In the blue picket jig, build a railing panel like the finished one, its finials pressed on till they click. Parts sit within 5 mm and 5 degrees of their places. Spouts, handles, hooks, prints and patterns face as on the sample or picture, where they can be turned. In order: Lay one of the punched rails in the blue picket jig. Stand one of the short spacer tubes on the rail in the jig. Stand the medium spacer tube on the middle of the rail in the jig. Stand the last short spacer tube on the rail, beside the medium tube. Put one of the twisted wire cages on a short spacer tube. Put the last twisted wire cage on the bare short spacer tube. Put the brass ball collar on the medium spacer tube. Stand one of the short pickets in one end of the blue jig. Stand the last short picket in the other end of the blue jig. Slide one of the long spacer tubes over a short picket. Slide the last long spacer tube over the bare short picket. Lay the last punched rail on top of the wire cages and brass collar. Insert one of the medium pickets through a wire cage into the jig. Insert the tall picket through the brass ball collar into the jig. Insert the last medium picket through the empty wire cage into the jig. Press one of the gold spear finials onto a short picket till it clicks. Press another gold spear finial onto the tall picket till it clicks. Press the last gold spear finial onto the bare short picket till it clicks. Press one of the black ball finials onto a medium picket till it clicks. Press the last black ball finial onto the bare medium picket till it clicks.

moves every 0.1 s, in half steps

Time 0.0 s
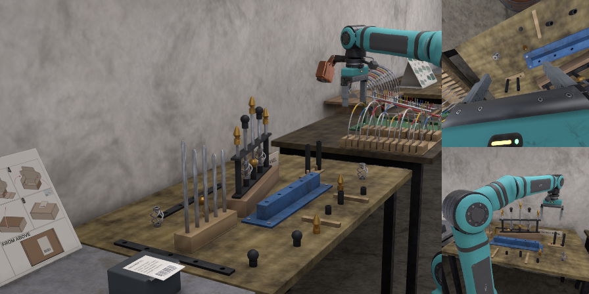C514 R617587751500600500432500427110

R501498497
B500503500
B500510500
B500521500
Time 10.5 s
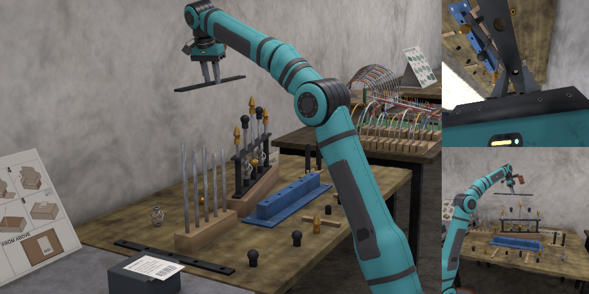C514 R495560725514597522415500553030

R637470478
R637484478
R637500478
R636514479500502500500
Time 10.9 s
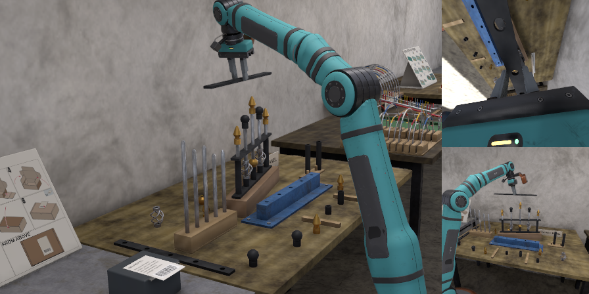C514 R518559722514597522415500553030

R632534480
R624552481
R607576483
R590592484
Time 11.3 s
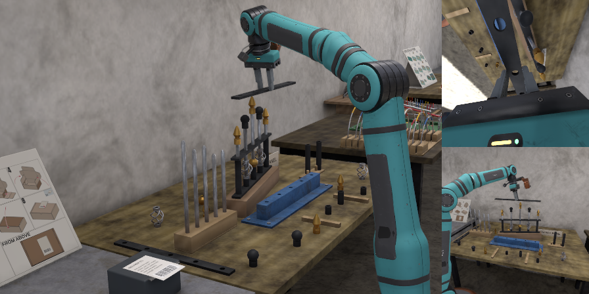C514 R538569720514597522416500554030

R568610486
R548622490500502500500
R527630492
R515632494
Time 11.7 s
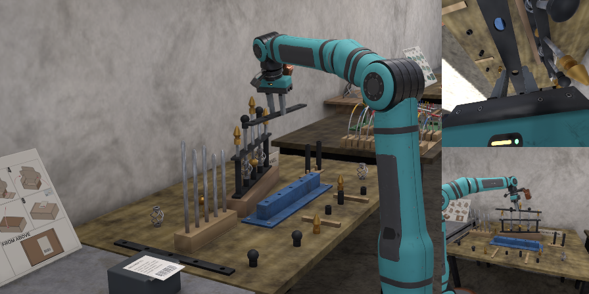C514 R546591719514597522416500554030

R507632495
R502632495
R500632496
R500632496500502500500
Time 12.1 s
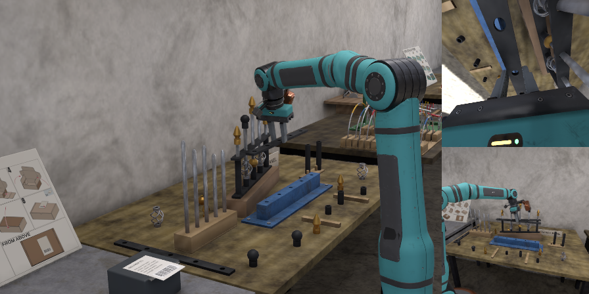C514 R547614719514597522416500554030

R500626496
R500618496
R499594496
R499566496
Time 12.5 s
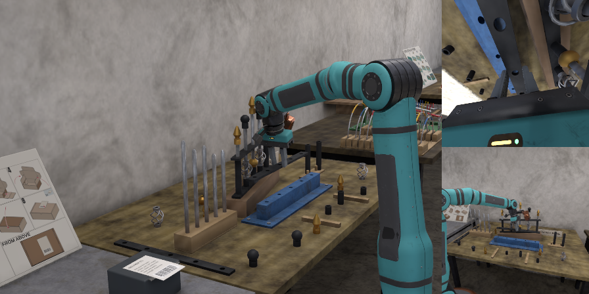C514 R547635719514597521416500555030

R500534496
R500512496
hold
hold
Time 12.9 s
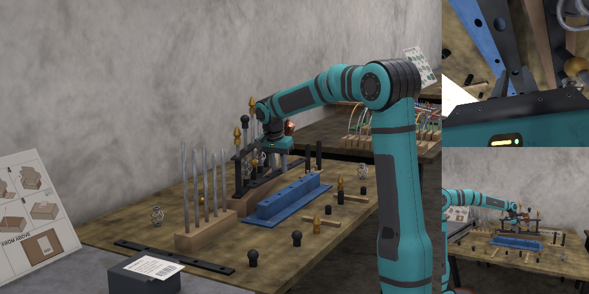C514 R547638719514597521417500555030

hold
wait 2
R518500484
R535508473
R546518465
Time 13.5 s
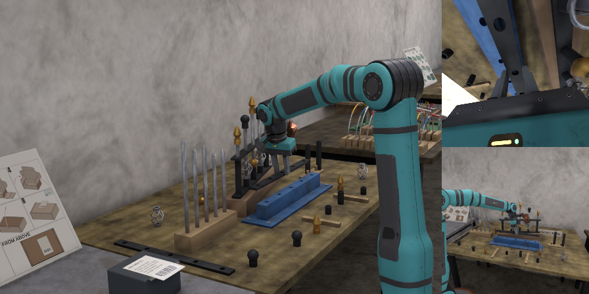C514 R550640716514597521416500555030

R544524465
R532530472
R520530481
R511528489
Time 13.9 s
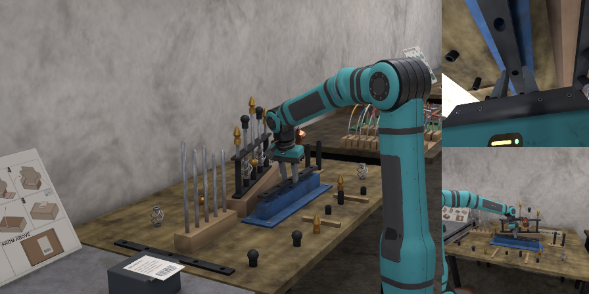C514 R556646712514597521416500555030

R504526494
R503518497
R501512497500498500514
hold
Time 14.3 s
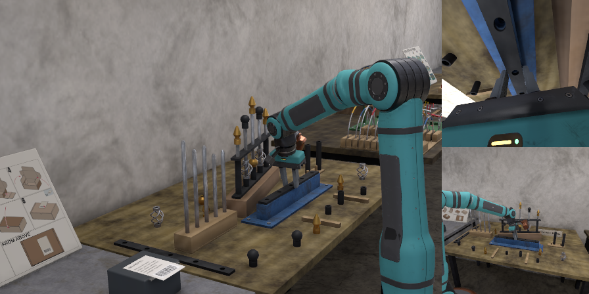C514 R556650712514597521416500555042

hold
R499498498
hold
hold
hold
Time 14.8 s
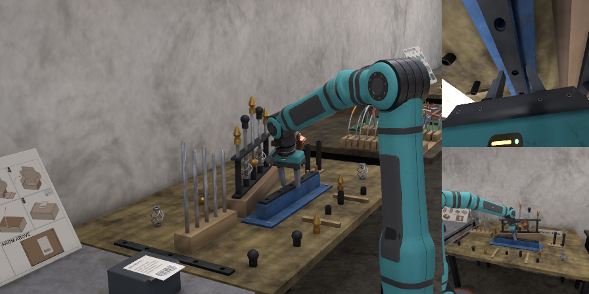C514 R556650712514597521416500554044

R501472497
R506446500498498501500
R527418504494494502500
R556412510491490504500
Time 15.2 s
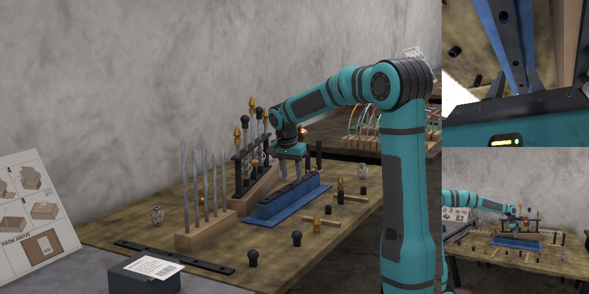C514 R558641713513597520415501553044

R590430520489488504500
R614456528487488505500
R631482532489488504500
R636496534489488504500
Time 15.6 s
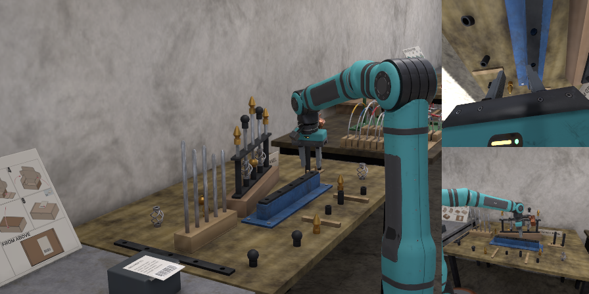C514 R574634717509599514412501547044

R639500535491490504500
R639502535491490504500
R639502535491490504500
R636504534491490504500
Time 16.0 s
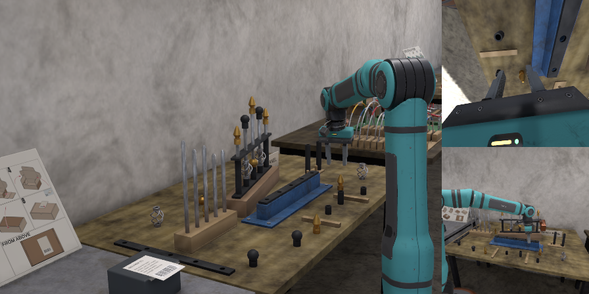C514 R600635724505600508409501541044

R634512533491488504500
R626528530491488504500
R602558524491488506500
R571582515491488506500
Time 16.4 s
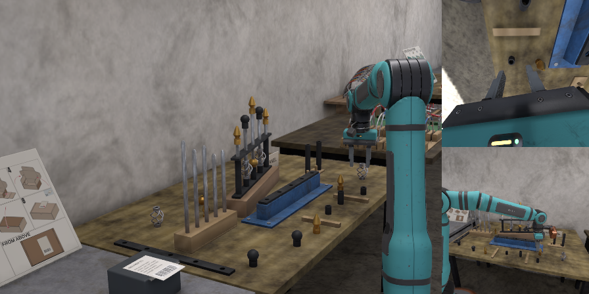C514 R618639729502600503406501535044

R539586506493492503500
R515568500496494501500
R504540499
R501520497
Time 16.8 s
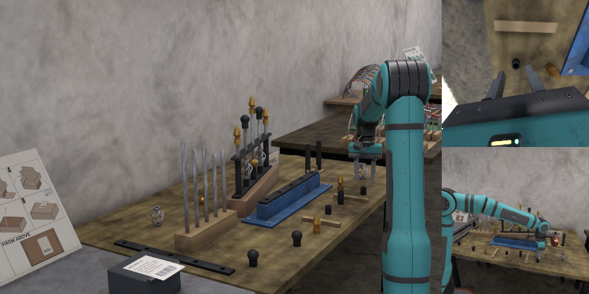C514 R623652730500600500405500531044

hold
hold
hold
hold
R496518495
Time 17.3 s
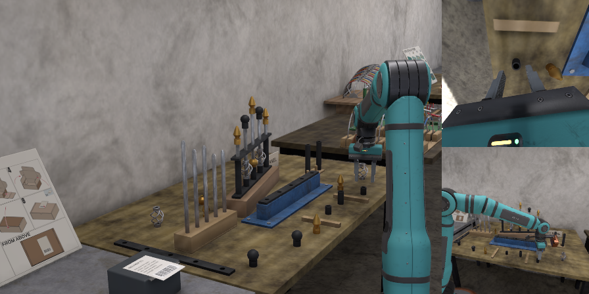C514 R623653730500600500405500531044

R495538493
R495552493
R499550496
R499534498
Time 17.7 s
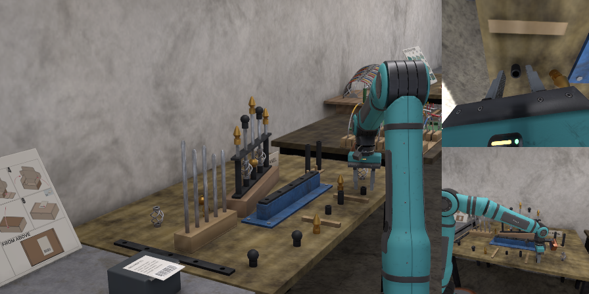C514 R623661730500600500405500531044

R499518498
hold
hold
R499498498500500500460
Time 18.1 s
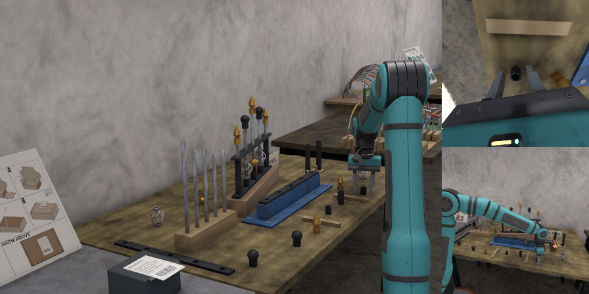C514 R622663730500600500405500531044

R499498498500500500460
R499498498500500500460
R501496497500500500479
hold
hold
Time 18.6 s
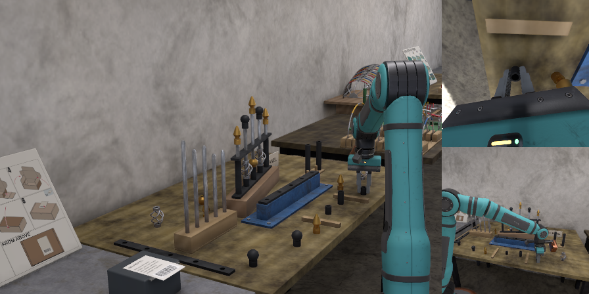C514 R622663730500600500405500531020

R499474498500498500500
R493448498500494500500
R475418497500486500500
R452404498500478500500
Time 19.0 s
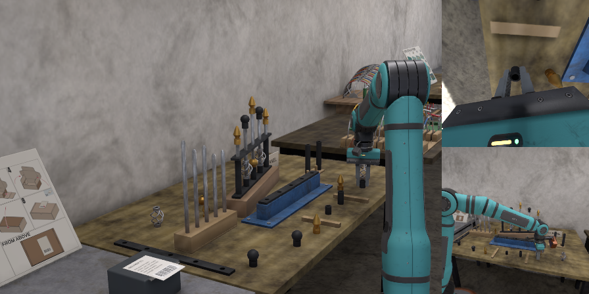C514 R621657730500600500404500528020

R422410499500474500500
R396424498500474500500
R379438498500474500500
R373446499501474502500
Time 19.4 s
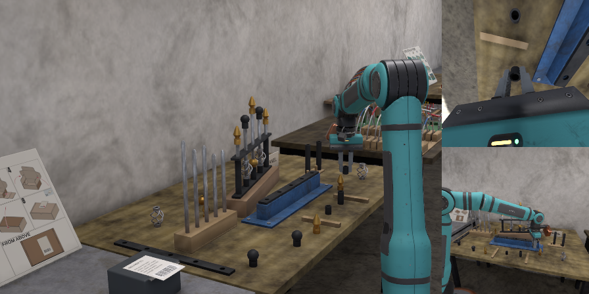C514 R606643730501600500401501513020

R373450499501474502500
R373452499501474502500
R370454498500474500500
R373464499498474501500
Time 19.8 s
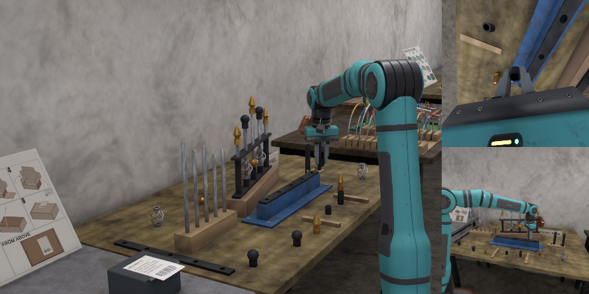C514 R582635730501600500400501496020

R390500499499472503500
R414538500499472503500
R447556497501478502500
R475552497501486502500
